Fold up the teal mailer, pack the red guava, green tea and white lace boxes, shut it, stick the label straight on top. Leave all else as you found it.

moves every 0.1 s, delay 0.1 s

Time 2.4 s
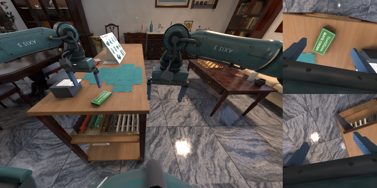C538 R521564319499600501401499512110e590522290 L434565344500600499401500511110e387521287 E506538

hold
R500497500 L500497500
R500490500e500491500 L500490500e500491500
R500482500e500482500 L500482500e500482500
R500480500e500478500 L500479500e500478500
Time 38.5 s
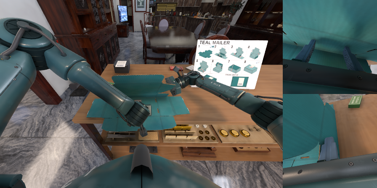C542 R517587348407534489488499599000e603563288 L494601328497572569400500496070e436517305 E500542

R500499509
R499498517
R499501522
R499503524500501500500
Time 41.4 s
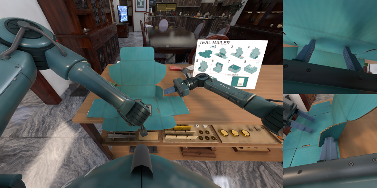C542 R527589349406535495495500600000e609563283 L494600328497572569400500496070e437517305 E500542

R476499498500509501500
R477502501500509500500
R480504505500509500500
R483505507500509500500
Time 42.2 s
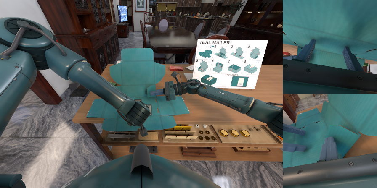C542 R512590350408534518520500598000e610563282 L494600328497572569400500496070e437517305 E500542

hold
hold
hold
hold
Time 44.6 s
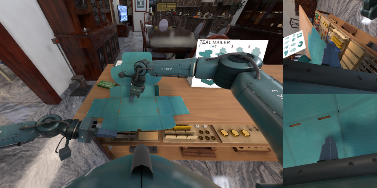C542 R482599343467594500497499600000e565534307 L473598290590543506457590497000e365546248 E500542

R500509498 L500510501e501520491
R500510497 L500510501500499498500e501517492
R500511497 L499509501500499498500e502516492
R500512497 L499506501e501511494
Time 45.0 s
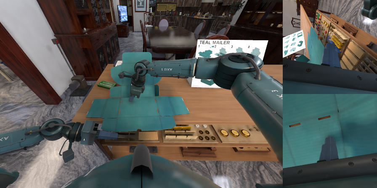C542 R482599343467594500497499600000e565534307 L473603290591541507459591497000e366555245 E500542

hold
hold
hold
L499506503500496499500e501508493
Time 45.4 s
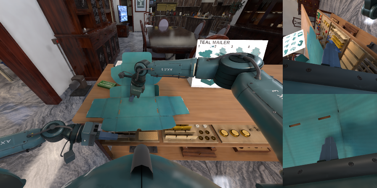C542 R482599343467594501497498600000e565534307 L473604291591540508460592497000e366557244 E500542

L498512505500492498500e502516485
L497515506500490497500e503519482
L498510509500489498500e502513487
L499505512500489500500e501506494
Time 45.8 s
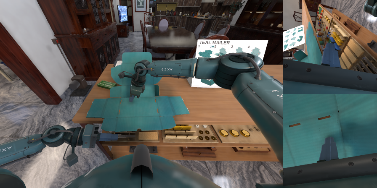C542 R482599343467594501497498600000e565534307 L472608292591538516463593494000e367562239 E500542

L500501513500489500500
L500501513500489500500
L499501513499489500500
L499502514499489501500
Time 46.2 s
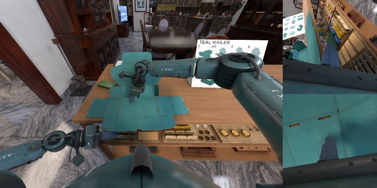C542 R482599343467594501497498600000e565534307 L472609297588538530464593488000e367564238 E500542

L499497511500492500500e498487513
L500486504500498499500e497485507
L500479498500504500500
L500478498499508502500
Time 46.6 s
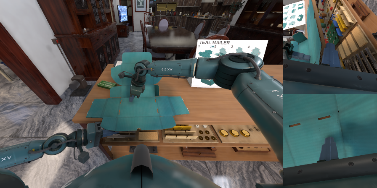C542 R482599343467594500497498600000e565534307 L472607300584537539466593484000e366559242 E500542

L501477501498510503500
L500477505498511506500
L500478509498510507500
L500479514498508508500
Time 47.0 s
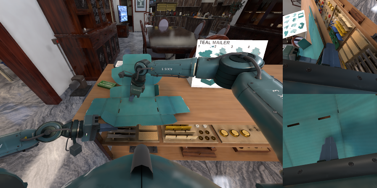C542 R482599343467594501497498600000e565534307 L472598300586543527460590487000e366556243 E500542

L500482519498506509500
L500484523498505511500
L501487526498505513500
L501491527498505514500
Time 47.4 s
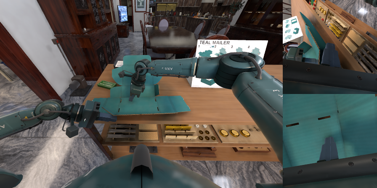C542 R482598343467594501497498600000e565534307 L471590306582555516446584489000e368558250 E500542

L501495527498504515500
L500499526498502516500
R500512497 L499503526498500516500
L498507526498498516500
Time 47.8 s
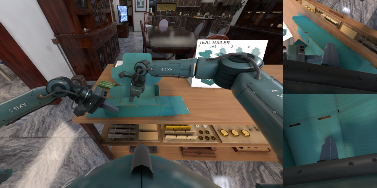C542 R482599343467594501497498600000e565534307 L471587315569572509429570491000e375562266 E500542

L498512525498498515500
L498517525499498515500
L499517519499499512500
L499519516
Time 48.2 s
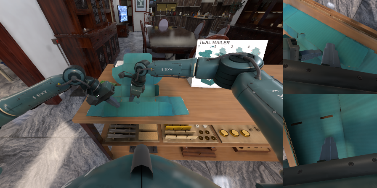C542 R482599343467594501497498600000e565534307 L471591323552585507416552488000e383562278 E500542

L499521514500499502500
L499523511
L499524507
L499524506
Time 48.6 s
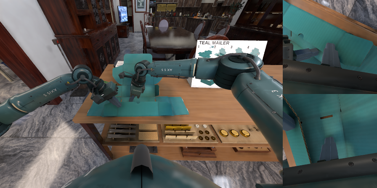C542 R482600344467594501497498600000e565534308 L471594327548588506413548488000e385563282 E500542

L499523505499499502500
hold
L499521504
L499520503
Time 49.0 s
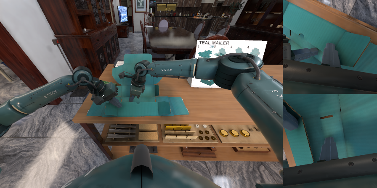C542 R482600344467594501497498600000e565534308 L471595328548587508413549489000e385563281 E500542

hold
hold
hold
hold
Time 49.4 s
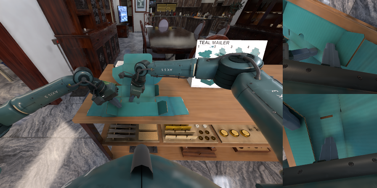C542 R482599343467594501497498600000e565534308 L471596328547588508413548489000e385564281 E500542

hold
hold
L499518501
hold
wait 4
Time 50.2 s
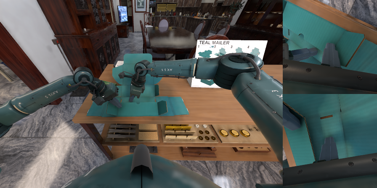C542 R482599344467594501497498600000e565534308 L471596328547588508413548489000e385564281 E500542

L499505499
L499492496498500499500
L500484488499500492500
L500481481501500485500
L500486474502500480500
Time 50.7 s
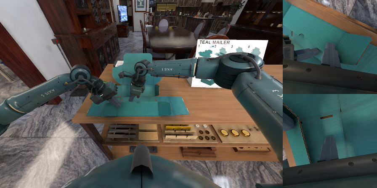C542 R482599343467594501497498600000e565534307 L471592325550586507415551489000e384562279 E500542

L501493471503499478500
L501500471503497478500e472493450
L501505472503496479500
L500512475502496483500
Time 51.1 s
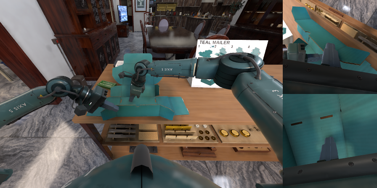C542 R482599343467594501497498600000e565534307 L472587313573567512434574490000e373562262 E500542

L499515481501496487500
L499515488500497493500
hold
hold
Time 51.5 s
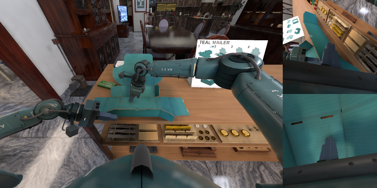C542 R482599343467594500497499600000e565534307 L472590305584551518450586490000e367558248 E500542

L500501501499500500500
L497503499497500500500
L483512491487500502500
L468520487478501503500
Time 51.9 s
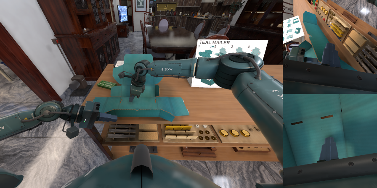C542 R482599343467594500497499600000e565534307 L471591305584551518450586488000e367557248 E500542

L461513503482501501500
L465501525
L476495539
L489496541
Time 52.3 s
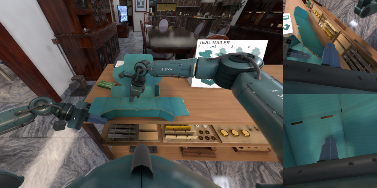C542 R482599343467594500497499600000e565534307 L457595306583556506448580471000e366554245 E500542

L501497536
L509499530
L515499524
L518500519
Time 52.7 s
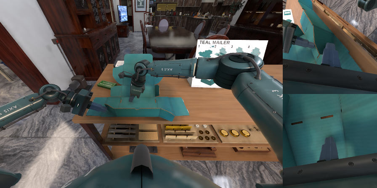C542 R482599343467594500497499600000e565534307 L457594321583556505448580471000e370562255 E500542

L520500514
L521500509
L521500504
L520501500
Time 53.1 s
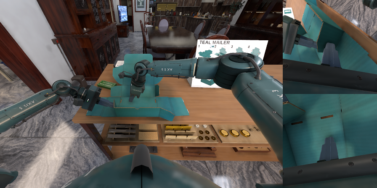C542 R482599343467594500497499600000e565534307 L465593326583556505448580471000e375567263 E500542

L519501497
L518502494
L516502493
L513503491499500500500
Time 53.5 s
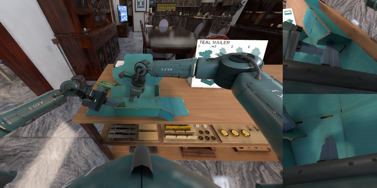C542 R482599343467594500497499600000e565534307 L473593325583556506448580471000e377569266 E500542

L510503491
L507503491
L505502492
L504502495
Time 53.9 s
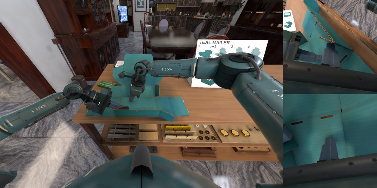C542 R482599343467594500497499600000e565534307 L477594321583556505448580471000e378570267 E500542

L502501497
L501501499
L500501500
L500501500
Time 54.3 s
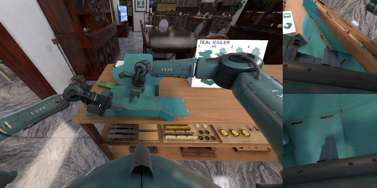C542 R482599343467594500497499600000e565534307 L478594319583556505448580471000e378570266 E500542

hold
hold
L496500507
L492499513
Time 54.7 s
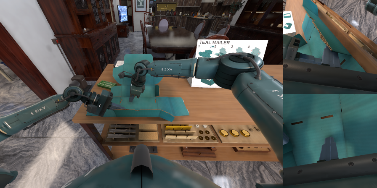C542 R482599343467594500497499600000e565534307 L478594319583556505448580471000e378570266 E500542

L485498517e499495502
L478497516
L467493510
L461489501
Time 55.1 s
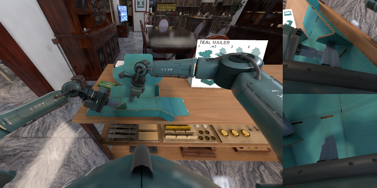C542 R482599343467594500497499600000e565534307 L473593325583556505448580471000e377568266 E500542

L471491480
L486496460
L504499457
L514500468
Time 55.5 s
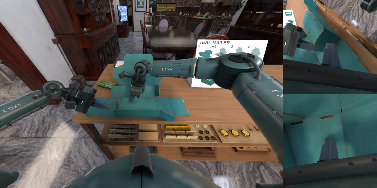C542 R482599343467594500497499600000e565534307 L461590317583556506448580471000e370561255 E500542

L520501484
L520501498
L514501511
L506501516
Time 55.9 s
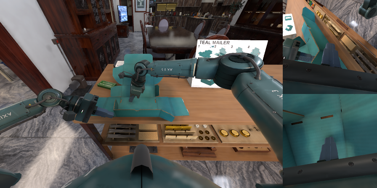C542 R482599343467594500497499600000e565534307 L468590309583556505448580471000e369560253 E500542

L501501512
hold
hold
hold
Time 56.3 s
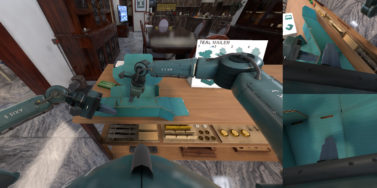C542 R482599343467594500497499600000e565534307 L470590313583556505448580471000e371563257 E500542

hold
hold
L500502502
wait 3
L498501495
R500508498 L493501489
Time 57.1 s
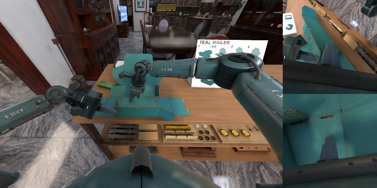C542 R482599343467594500497499600000e565534307 L470590313583556505448580471000e371563257 E500542

R504487494 L473501492
R511464489499500501500 L455500501
R524452493500502506500 L450499518
R535461498501503510500 L459500530
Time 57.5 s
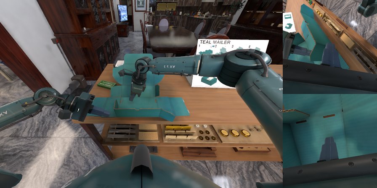C542 R484593340467594499497499600000e569530306 L460590310583556505448580470000e367557249 E500542

R527480502500502509500 L477502524
R511493501500501504500 L492501510e501500505
R500499499
hold
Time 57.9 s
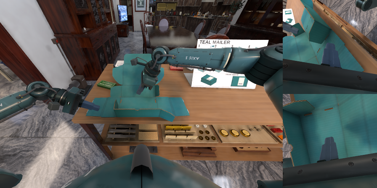C542 R494582340457590502500498600000e583528302 L448590318583556505448580470000e367557250 E500542

hold
hold
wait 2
R500500499
hold
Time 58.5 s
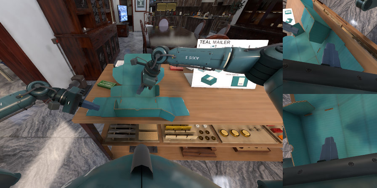C542 R494582340457590502500498600000e583528302 L448590319583556505448580470000e367557250 E500542

hold
hold
R523494504501503508540 L489501520
R546488508502505516540e557512474 L478501541
R560485510502506521540 L478500554
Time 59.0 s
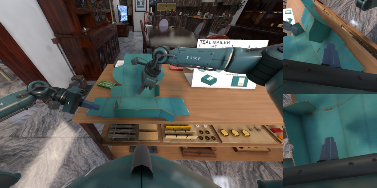C542 R497581340454589503501498600003e587529300 L447590321583556505448580470000e368558251 E500542

R557486510502506521540 L484500552
R554498511502507520540 L491501534
R548511512502507520540
R538530513502506519540 L500500502
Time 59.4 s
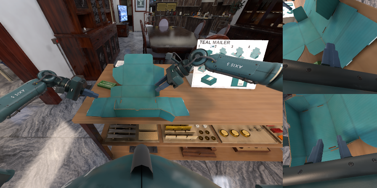C542 R521577344431571511512496599039e611538284 L440590340583556505448580470000e375564265 E500542

R523544513502505516540
R497546512501504512540
R473535508501503508540e486523512
R457518504501501504535e481510520
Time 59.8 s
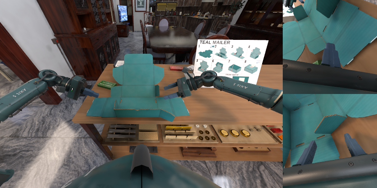C542 R530592350417553518520498598075e616553277 L440590341583556505448580471000e376565266 E500542

R456508501
R470502495502500499500
R486504490503500499500
R497507491
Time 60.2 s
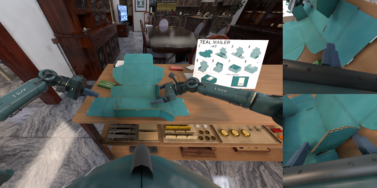C542 R514597350416550520521497598110e610556284 L440590341583556505448580471000e376564266 E500542

R499512494
R500513497
hold
hold
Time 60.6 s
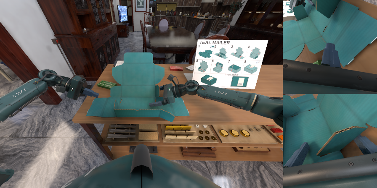C542 R513597348415548521522496598110e611557283 L440590341583556505448580471000e376565266 E500542

hold
hold
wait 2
L500500502
hold
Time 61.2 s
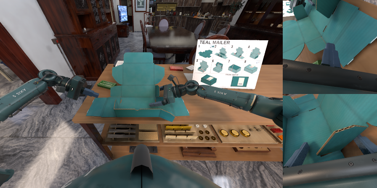C542 R513597348414548520521498598110e610557283 L440590341583556505448580471000e376565266 E500542

hold
hold
R500512495503500497465 L504501513
R499513491 L508502525
